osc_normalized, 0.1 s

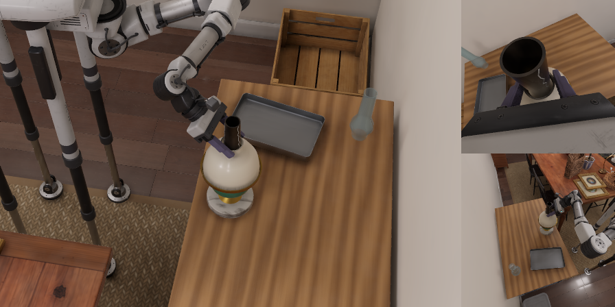R 617 -312 255, 73 -24 -64, -31 -95 0, 58. Camera 656 -1357 1595, -3 60 -80, 100 7 2

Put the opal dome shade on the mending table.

[0.000, 0.000, 0.015, 0.000, 0.000, 0.000, 0.17]
